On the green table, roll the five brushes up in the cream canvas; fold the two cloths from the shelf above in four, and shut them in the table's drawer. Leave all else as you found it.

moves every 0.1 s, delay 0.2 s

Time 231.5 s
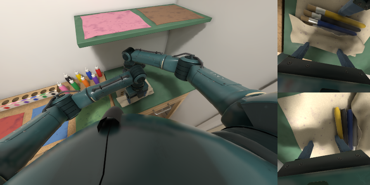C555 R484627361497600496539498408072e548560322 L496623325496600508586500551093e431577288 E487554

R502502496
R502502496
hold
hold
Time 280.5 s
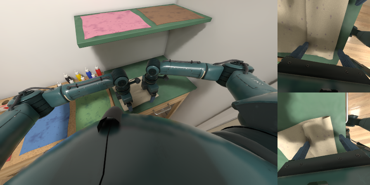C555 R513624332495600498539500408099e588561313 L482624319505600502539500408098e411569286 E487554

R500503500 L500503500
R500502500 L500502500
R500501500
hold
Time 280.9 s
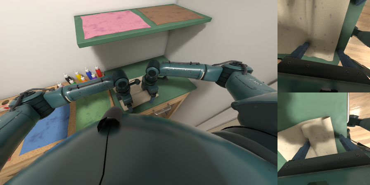C555 R513626332495600498539500408099e588562313 L482626319505600502539500408098e412570285 E487554

hold
R500500500500500500497 L500499500500500500497
R500499500
L500499500500500500497
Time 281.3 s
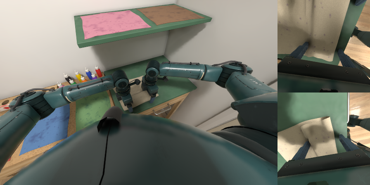C555 R513626332495600498539500408097e587562313 L482627318505600502539500408095e412570285 E487554

R500499500500500500497
L500500500500500500497
R500500500500500500497
hold
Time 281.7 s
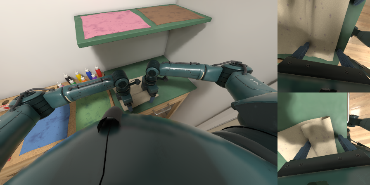C555 R513626332495600498539500408093e588562313 L482626318505600502539500408089e412570285 E487554

R500500500500500500497 L500500500500500500497
hold
R500500500500500500497 L500500500500500500497
hold
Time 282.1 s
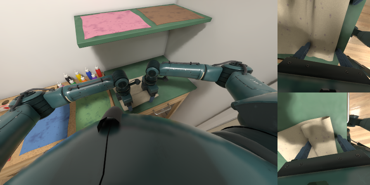C555 R513626332495600498539500408087e588562313 L482626318505600502539500408086e412570285 E487554

R500500500500500500497 L500500500500500500497
hold
R500500500500500500497 L500500500500500500497
hold
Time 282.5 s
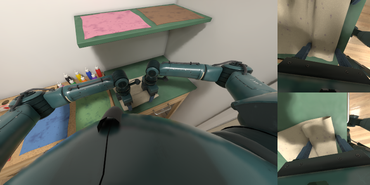C555 R513626332495600498539500408081e588562313 L482626318505600502539500408081e412570285 E487554

R500500500500500500497 L500500500500500500497
hold
R500500500500500500497 L500500500500500500497
hold
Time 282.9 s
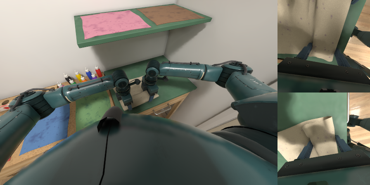C555 R513626332495600498539500408075e588562313 L482626319505600502539500408075e412570285 E487554

hold
hold
hold
hold
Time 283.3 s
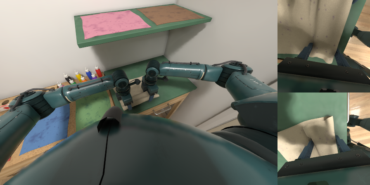C555 R513626332495600498539500408072e588562313 L482626318505600502539500408072e412570285 E487554

hold
hold
hold
hold
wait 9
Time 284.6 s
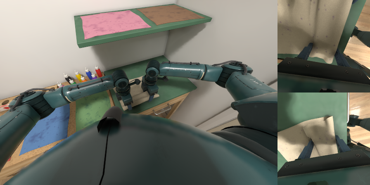C555 R513626332495600498539500408072e588562313 L482626319505600502539500408072e412570285 E487554

hold
hold
hold
hold
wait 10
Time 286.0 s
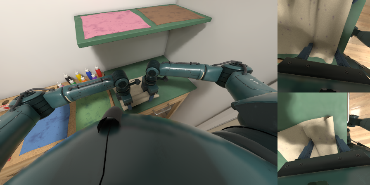C555 R513626332495600498539500408072e588562313 L482626319505600502539500408072e412570285 E487554

hold
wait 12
R500500500500500500497 L500500500500500500497
R500500500500500500509 L500500500500500500496
R500500500500500500497
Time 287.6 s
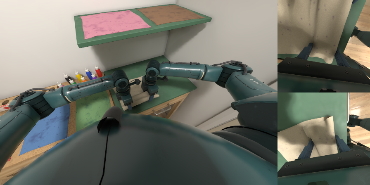C555 R513626332495600498539500408071e588562313 L482626319505600502539500408071e412570285 E487554

L500500500500500500497
hold
hold
R500500500500500500497 L500500500500500500497
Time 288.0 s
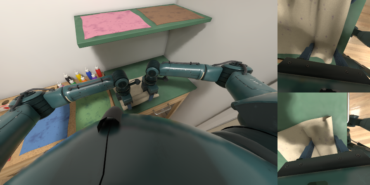C555 R513626332495600498539500408066e588562313 L482626319505600502539500408065e412570285 E487554

hold
R500500500500500500497 L500500500500500500497
hold
hold
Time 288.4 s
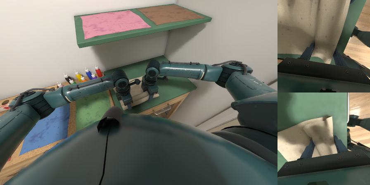C555 R513626332495600498539500408060e588562313 L482626319505600502539500408059e412570285 E487554

hold
R500500500500500500497 L500500500500500500497
R500500500500500500496 L500500500500500500496
hold
hold
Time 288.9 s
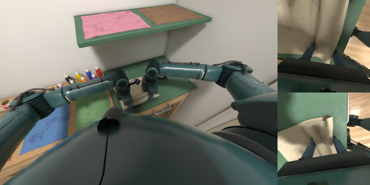C555 R513626332495600498539500408058e588562313 L482626319505600502540500408057e412570286 E487554

hold
L500500500500501500496
L500500500500501500509
L500500499500500500497
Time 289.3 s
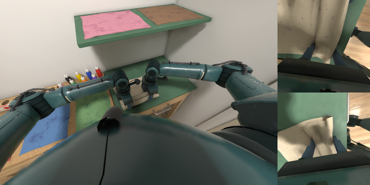C555 R513626332495600498539500408057e588562313 L482626319505600502540500408056e412570286 E487554

L500500499500500500500
hold
hold
L500500500500500500509
hold
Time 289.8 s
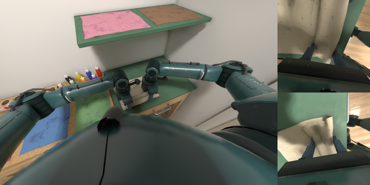C555 R513626332495600498539500408057e587562313 L482626318505600502539500408057e412570285 E487554

hold
hold
L500500500500500500509
hold
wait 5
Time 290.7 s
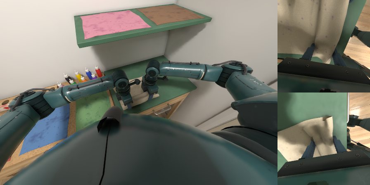C555 R513626332495600498539500408057e588562313 L482626319505600502539500408056e412570285 E487554

hold
hold
hold
hold
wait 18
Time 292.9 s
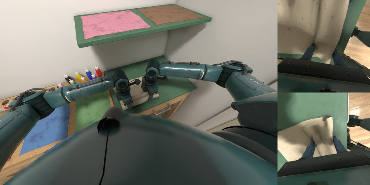C555 R513626332495600498539500408057e588562313 L482626319505600502539500408056e412570285 E487554

hold
hold
hold
hold
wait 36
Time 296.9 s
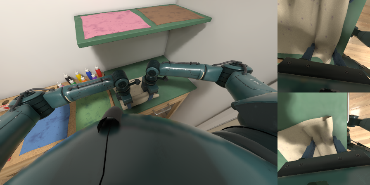C555 R513626332495600498539500408057e588562313 L482626319505600502540500408056e412570285 E487554

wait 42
R500501500500500500497 L500500500500500500507
hold
hold
L500500500500501500500
hold
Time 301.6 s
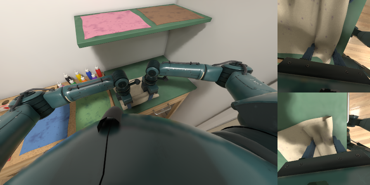C555 R513626332495600497540500408056e588562313 L482626319505600502540500408055e412570285 E487554

hold
R500501500500500500490 L501500500500501500490
R500500500500500500490
R500500500500500501490
R499500501500500501510 L500500500500501500512
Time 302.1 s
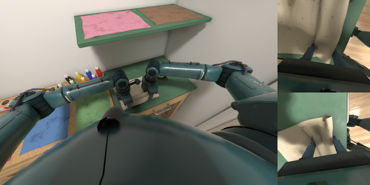C555 R513626332495600497539499408056e588562313 L482626319505600502539500408054e412570286 E487554

R499497501 L500497499
R499492502501500500516 L501493499500501500516
R499486503 L499487502
R499481505500501500510 L497482504500501500493
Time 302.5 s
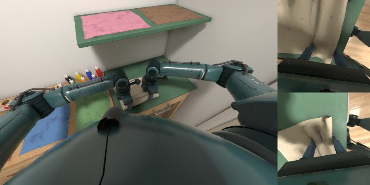C555 R513625332495600497540499408054e588562313 L482625318505600502539500408067e412570286 E487554

R498481511 L493481509
R497485518500500500492 L490484514500500500492
R496491524 L487490518
R496495528500500500496 L484494522500500500495
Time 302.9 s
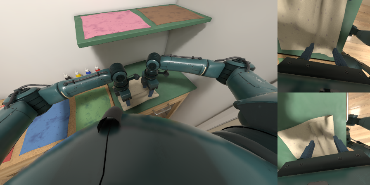C555 R512618336495600498539500408059e587559314 L480618321505600503538500408058e411567287 E487554

R495499530 L484499524
R495502529500500500497 L484503524500500500497
R495505529 L484505524
R495506530501500500496 L484506525500500500497
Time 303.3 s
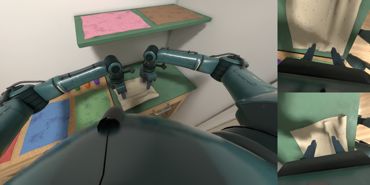C555 R510616349495600497539499408049e581558318 L473617332505600502538500408048e409563287 E487554

R494507529 L485507525
R494507529e480497507 L485507524500500500497
R495507527 L486507522
R496506524500500500497 L488507519
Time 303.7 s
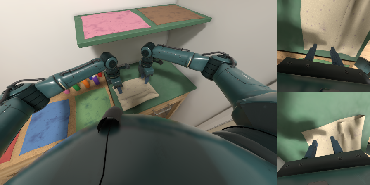C555 R508619360495600498539500408045e575558319 L467619341505600502538500408042e410563288 E487554

R497506517 L492507513e503497502
R498507511 L495507508
R499508506 L497507505
R498507503 L499507503
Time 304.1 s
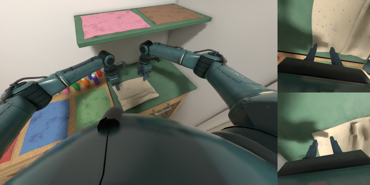C555 R506622369495600497539499408042e566558322 L462622348505600502538500408042e412562289 E487554

R499507502 L499507502
R499506502 L499506502
R500505502 L499505502
R499503501 L500503501
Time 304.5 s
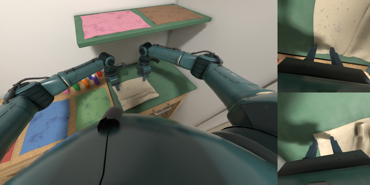C555 R506625370495600497539499408042e564559322 L462625349505600502538500408042e413563290 E487554

R499502500 L500502500
hold
hold
hold
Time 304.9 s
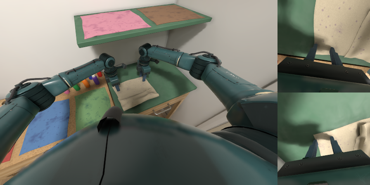C555 R506626370495600497539500408042e563559322 L462626349505600502538500408042e414563290 E487554

R501501499
R501502498 L500501500
R501503498 L500502500
R500503499 L500503500
R500503500 L500503500
R500503500 L501503500
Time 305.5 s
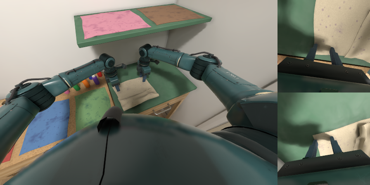C555 R506627370495600498539500408042e564560321 L462627349505600502538500408042e414564289 E487554

L501504500
R500504500
L500503500
hold
R500503500500500500495 L500503500500500499495
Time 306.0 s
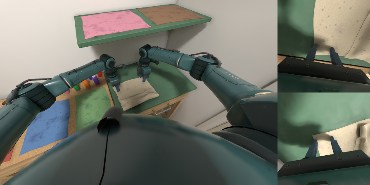C555 R506627370495600498539500408042e564560322 L462627350504600502538500408042e414564290 E487554

hold
hold
hold
R500503500500500500495 L500504500499500500495
L500503500
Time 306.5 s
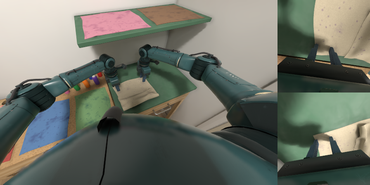C555 R506627370495600498539500408037e564560322 L462627350505600502538500408037e414564290 E487554

L500503500500500500497
R500504500
hold
R500503500
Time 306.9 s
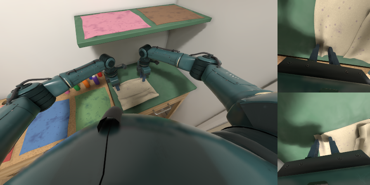C555 R506627370495600498539500408032e564560321 L462627350505600502538500408030e414564290 E487554

R500503500500500501495 L500503500499500500496
hold
R500504500500500500497 L499504500
hold
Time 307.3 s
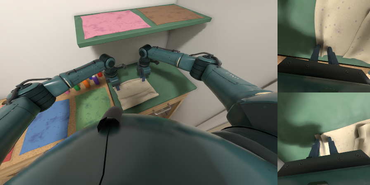C555 R506627370495600498539500408027e564560321 L462627350505600502538500408026e414564290 E487554

R500503500 L499503500500499500500
hold
R501503500500500500496 L500503500500500500495
hold
